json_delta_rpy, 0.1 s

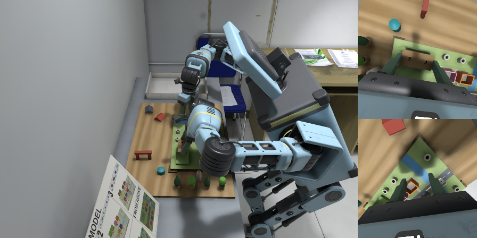R 482 -185 105, 7 -5 -100, -56 -83 0, 56. L 494 52 95, 38 1 -93, 1 -100 0, 79. Base. Camera 473 1008 952, 3 -80 -60, -100 -3 -1

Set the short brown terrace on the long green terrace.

{"right": {"position": {"x": 21.5, "y": -12.6, "z": 0.1}, "rotation": {"roll": -0.3, "pitch": -0.3, "yaw": -5.2}}, "left": {"grip": 0.67}}
